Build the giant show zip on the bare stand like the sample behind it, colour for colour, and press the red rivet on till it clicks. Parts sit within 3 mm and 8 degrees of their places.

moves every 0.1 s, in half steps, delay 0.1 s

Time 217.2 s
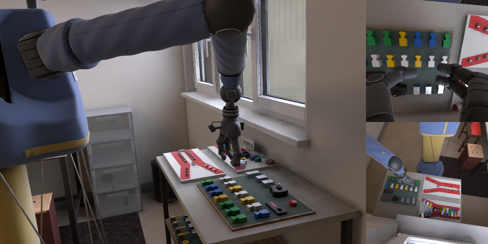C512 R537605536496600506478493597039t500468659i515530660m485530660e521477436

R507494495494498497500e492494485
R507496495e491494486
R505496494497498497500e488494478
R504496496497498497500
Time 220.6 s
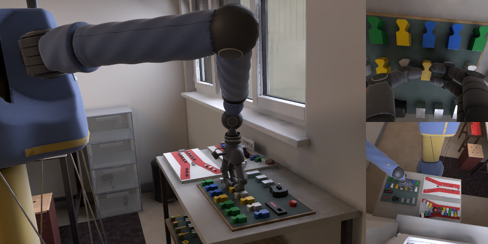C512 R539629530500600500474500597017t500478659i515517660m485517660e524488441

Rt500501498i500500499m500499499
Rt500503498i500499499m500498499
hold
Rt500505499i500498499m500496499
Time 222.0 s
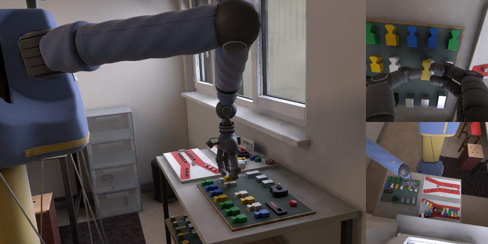C512 R535620543500600500475500597016t500478659i515516660m485517660e528484451

R456490615e521510580
R453492615e518510577
R455492616e515508584
R455494616e512510582
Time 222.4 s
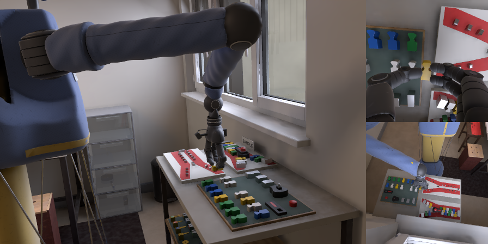C512 R525618568500600500475500597016t500478659i515516660m485517660e535484475

R455496616e507512583
R455498616e503512585
R453500618e500514582
R453500618e496516581
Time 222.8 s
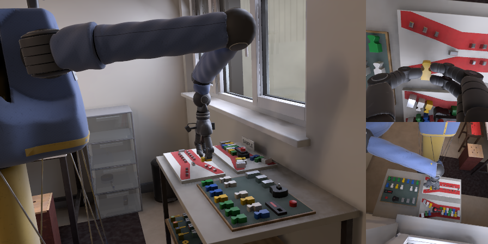C512 R516617593500600500475500597016t500478659i515516660m485517660e536485503

R455500616e490516584
R453504615e487518581
R455502616e485514578
R455504616e480514580
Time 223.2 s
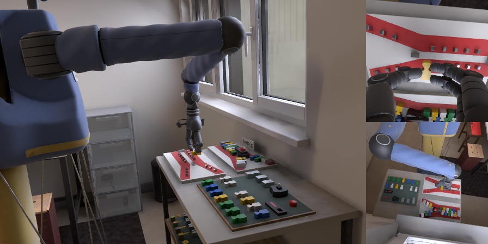C512 R506617619500600500475500597016t500478659i515516660m485517660e533488529

R456504615e477516577
R460504605e477516566
R465506588e479510552
R475504562
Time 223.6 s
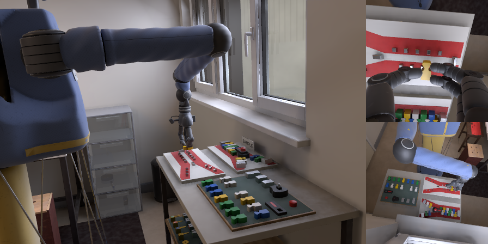C512 R496618644499600499475500597016t500478659i515516660m485517660e526491553

R486500539
R491506516
hold
hold
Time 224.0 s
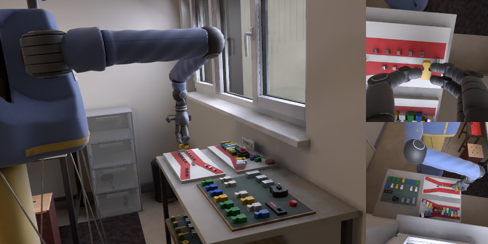C512 R493618653500600500475500597016t500478659i515516660m485517660e522492561

hold
hold
R497502503
R499504501
hold
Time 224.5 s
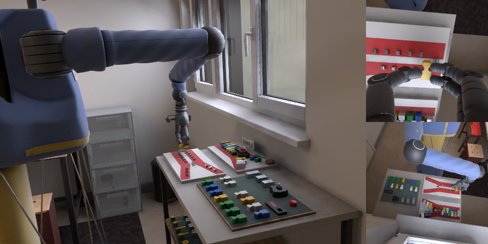C512 R493619653500600500474500597016t500478659i515516660m485517660e522492561

hold
hold
R499502501
R500506503
R502512504499498499500
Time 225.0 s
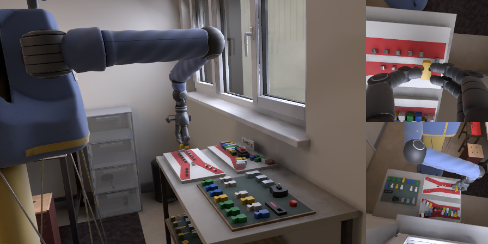C512 R493619653500600500475500597016t500478659i515516660m485517660e522493561

R503512503
R503512503501498499500
R500512503
R497512500
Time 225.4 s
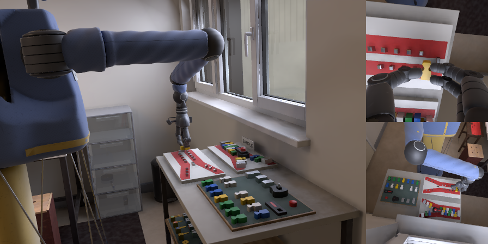C512 R494622654500600500473500596016t500478659i515516660m485517660e522494562

R497512500
R499512501
R497512503
R496512502
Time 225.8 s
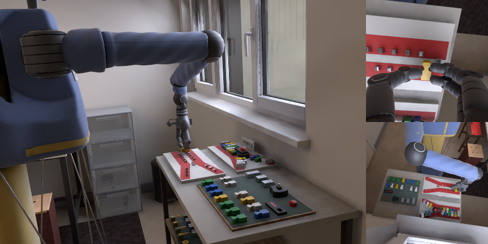C512 R494624654500600501473500596016t500478659i515516660m485517660e521496562

R497514500
hold
R499504501
hold
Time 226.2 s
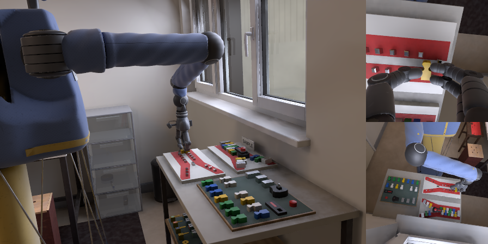C512 R494626654500600501473500596016t500478659i515516660m485517660e521497562

hold
R499502501t500503499i500498499m500497499
R499504501t500501500i500499500m500499500
Rt500499500i500501500m500501500
Rt500497500i500503500m500503500
R499496501t500496500i500505500m500505500
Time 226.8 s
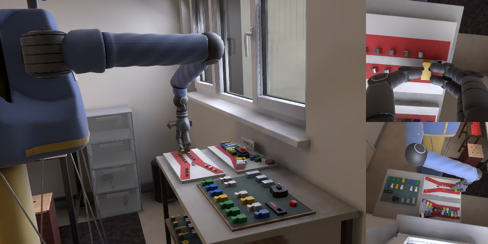C512 R494626654500600501473500596017t500478659i515516660m485517660e521498562

R499492499t500490500i500512500m500511500
R500488489t500492499i500512500m500511500
R503486473t500495500
R510488439t500499500m500503500e537478419
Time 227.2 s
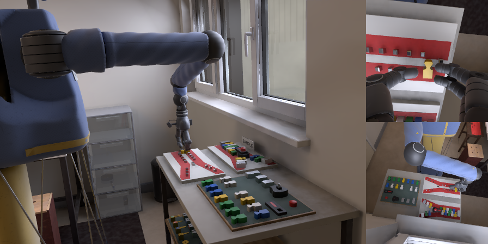C512 R494624652501600501473500596037t500469659i515528660m485528660e522496561

R516490406
R520492390499500501500
R521496386
R521500386
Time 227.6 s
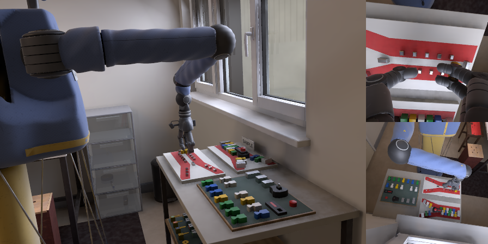C512 R498622631500600501473499596039t500468659i515530660m485530660e529493544

R520500387499502501500
R520500387
R521502389e516482368
R521502389e510478365
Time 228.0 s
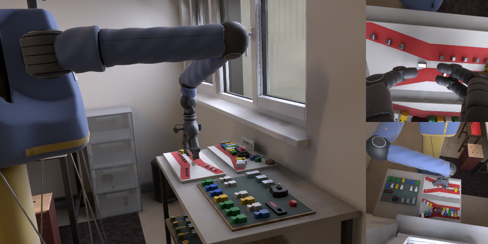C512 R503621606500600501474499597039t500469659i515530660m485530660e535492519

R521502389e506486355
R521504386e499496354
R523504387e492500353
R518508389499502501500e485504352
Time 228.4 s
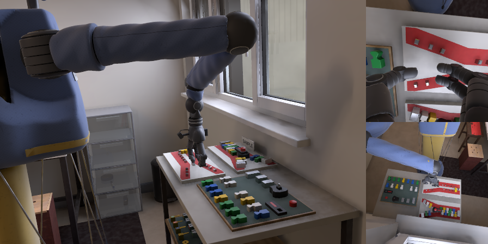C512 R509622580500600501474499597039t500469659i515530660m485530660e537488495

R521506389e477502351
R521506389e470504350
R519508392e465504356
R515510402e461506366
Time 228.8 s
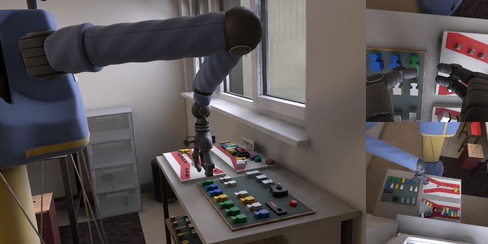C512 R514623555499600501475499597039t500469659i515530660m485530660e533487468

R515508419e460508381
R511508442e465508405
R507502466
R501502487
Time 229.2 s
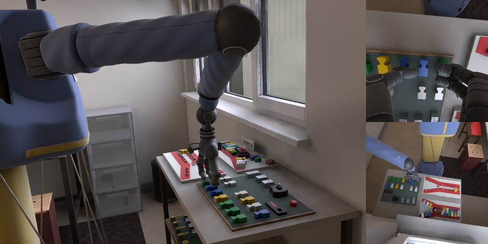C512 R517625539499600501475499597039t500469659i515530660m485530660e528488448

R499500499
hold
R499500501500502500500
R499502501t500506500i500496500m500495500
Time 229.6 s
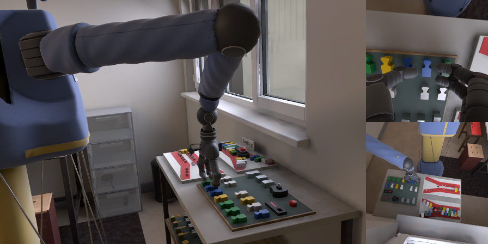C512 R518625538499600500475499597039t500469659i515530660m485530660e527487446

R497514503t500507500i500495500
R496524504i500495500m500495500
R497518503i500495500m500495500
R497508500t500502500i500495500m500495500
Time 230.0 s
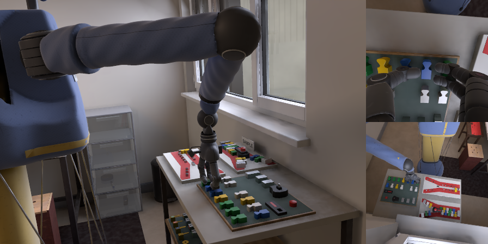C512 R517628538499600500475499597028t500475659i515525660m485525660e527489447

Ri500495500m500495500
R496500502t500503500i500495500m500495500
Rt500503500i500495500m500495500
Rt500504500i500495500m500495500
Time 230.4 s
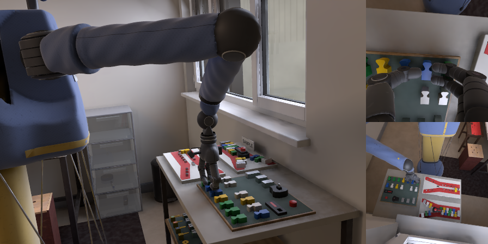C512 R517628538499600501475499597019t500477659i515519660m485519660e527490447

Rt500504500i500495500m500495500
Rt500499499i500495500m500499499
Rt500501498i500499499m500498498
Rt500504497i500498498m500497498
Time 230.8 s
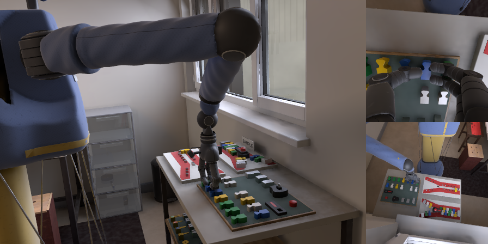C512 R517628538499600501475499597016t500478660i515515661m485517661e527490447

Rt500506497i500498498m500496498
hold
Rt500506497i500497498m500495498
hold
R497498503
R496488504
R496476510499494499500
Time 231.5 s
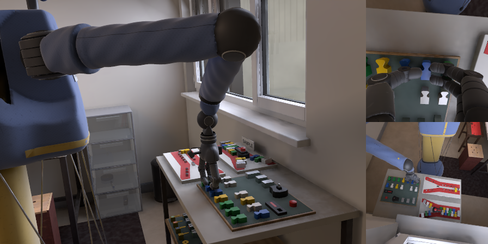C512 R517628538499600501475499597016t500478659i515516660m485517660e527490447

R491468527499478499500e497480492
R485464552500460500500e505478515
R480472577500440500500e514482546
R475484594497424500500e522486570
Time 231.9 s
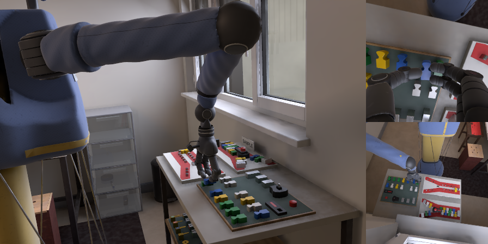C512 R516622544500600501460499592016t500478659i515516660m485517660e529485453

R473490603499418499500e521488580
R471492604500416500500e516490580
R470492603500414500500e511492579
R471492602500414500500e508492573
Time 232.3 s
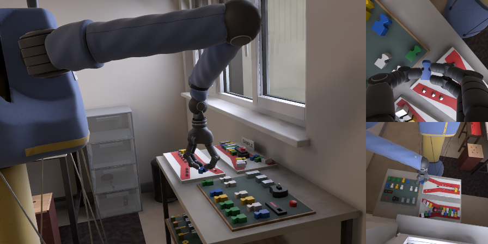C512 R511619565500600500415500552016t500478659i515516660m485517660e535481478

R471492604503416500500e504488572
R471496604503416500500e500488576
R471496604500414500500
R473496606500414500500
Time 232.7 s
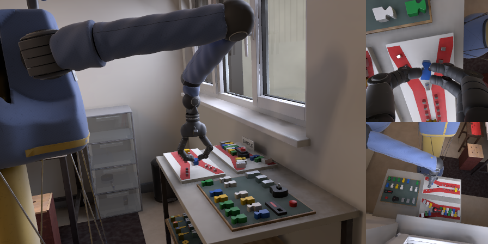C512 R504617588500600500401500489016t500478659i515516660m485517660e536477504

R471498604501414499500e489488577
R471498604503414500500e484484576
R471500604503414500500e483484571
R471500604501414499500
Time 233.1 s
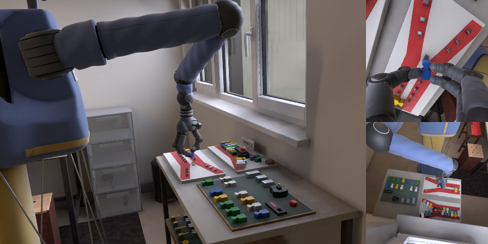C512 R498617611499600500428499430016t500478659i515516660m485517660e532474529

R473502603501414499500
R473504600500414500500
R475504592503424500500e473482559
R479504579503436500500
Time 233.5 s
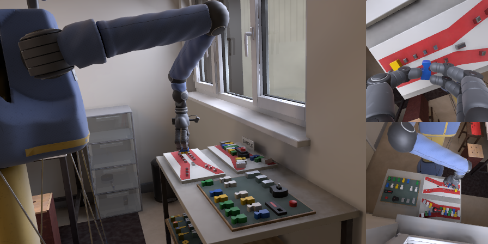C512 R493617634499600499486499401016t500478659i515516660m485517660e524471553

R484502556501454499500
R490502534501472499500
R494502516501486501500
hold
